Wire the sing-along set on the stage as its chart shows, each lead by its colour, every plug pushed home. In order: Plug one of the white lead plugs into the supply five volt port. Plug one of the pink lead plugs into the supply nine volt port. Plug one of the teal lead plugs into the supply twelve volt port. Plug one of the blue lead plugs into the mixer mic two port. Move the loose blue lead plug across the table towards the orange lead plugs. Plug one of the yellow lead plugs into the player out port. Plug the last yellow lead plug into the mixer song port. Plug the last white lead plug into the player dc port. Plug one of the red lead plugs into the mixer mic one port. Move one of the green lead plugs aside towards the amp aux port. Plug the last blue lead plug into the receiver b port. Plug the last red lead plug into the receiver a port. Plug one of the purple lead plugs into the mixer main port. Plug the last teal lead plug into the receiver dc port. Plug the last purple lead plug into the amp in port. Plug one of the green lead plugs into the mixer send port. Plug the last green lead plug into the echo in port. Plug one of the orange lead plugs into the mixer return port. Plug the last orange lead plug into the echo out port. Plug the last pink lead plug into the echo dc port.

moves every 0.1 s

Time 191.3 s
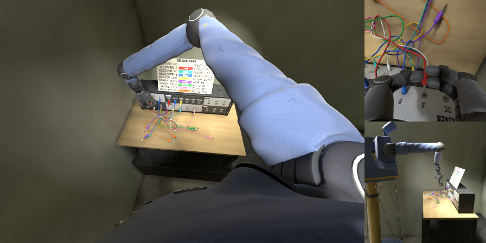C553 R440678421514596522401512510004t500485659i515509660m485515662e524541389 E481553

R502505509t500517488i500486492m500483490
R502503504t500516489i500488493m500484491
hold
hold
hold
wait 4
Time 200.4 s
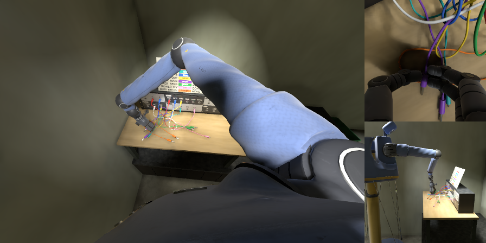C553 R434711392516597519581498441009t500482659i515513660m485515660e509562385 E481553

Rt500507496i500495497m500493497
Rt500516491i500490493m500487493
Rt500521487i500485490m500482490
Rt500519488i500485491
Rt500518489
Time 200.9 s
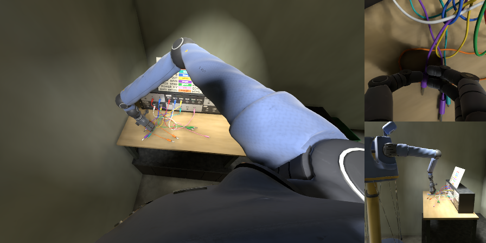C553 R434711392516597519581498441005t500485656i515512659m485514659e509562385 E481553

hold
Rt500518489
Ri500484492
hold
R501500499
R501495498500502500500
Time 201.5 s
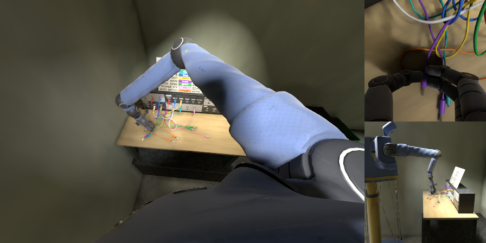C553 R434711392516597519580498441005t500485657i515511659m485514660e509562384 E481553

R500488498499505501500
R500478497499509501500
R502470496498514500500
R504461496496524501500
R508457499495532502500
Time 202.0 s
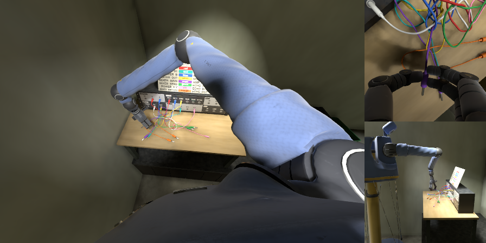C553 R434696391518598510560497420005t500485657i515511659m485514660e513556386 E481553

R514460502494538503500e513475505
R518464504494542504500e516466505
R521468506494543504500e529478508
R525472506495543505500e544497510
R531479505496543506500e558510511
